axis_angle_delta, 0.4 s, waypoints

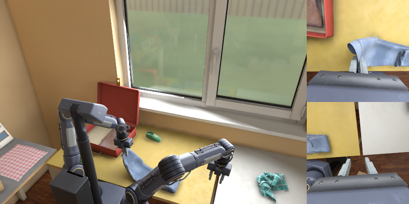R 279 -542 203, 0 10 -100, 1 -100 -10, 44. L 346 35 127, 0 -7 -100, 1 -100 7, 7. Base. Camera -674 -630 1245, 78 35 -52, 39 -92 -3

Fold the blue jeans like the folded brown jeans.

right position: 0.1 0.0 0.0; rotation: -0.97 0.23 0.08 0.3
left position: -0.3 -4.5 4.0; rotation: 0.63 0.76 0.16 0.2; gripper: 0.4
base: 0.0 0.0 0.0
